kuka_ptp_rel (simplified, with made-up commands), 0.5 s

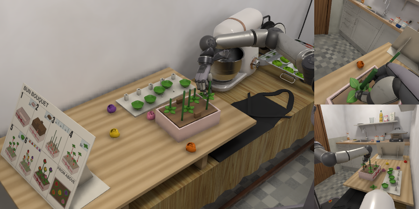R joints 67 86 113 94 -55 -72 -34, 426 -306 272, -27 24 -93, 73 69 -3, 5, tips 13 28 105, 13 53 105, 5 37 56, -8 35 50. Torso joints 700. Base. Camera 870 934 1167, -15 -79 -59, -99 17 2

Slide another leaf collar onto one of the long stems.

PTP_REL {A1 -2.76, A2 -1.51, A3 -4.75, A4 -1.82, A5 0.87, A6 5.78, A7 -5.12}
GRIP(0.0)
